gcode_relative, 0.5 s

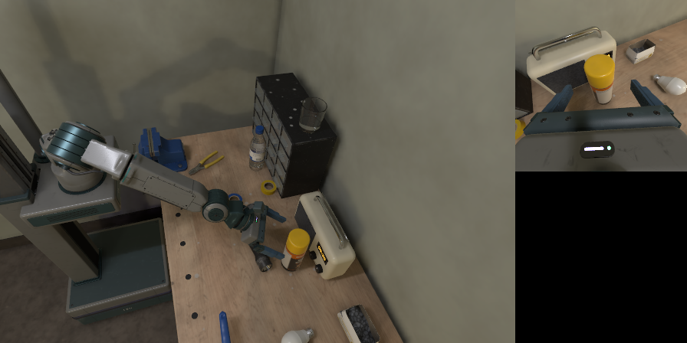R 656 -485 168, 77 -33 -55, -39 -92 0, 109. Camera 416 -854 947, 24 61 -76, 95 -30 7

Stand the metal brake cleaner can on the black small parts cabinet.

G91 G1 X43.1 Y-15.8 Z-48.7 A0.0 B0.0 C0.0 S110.0
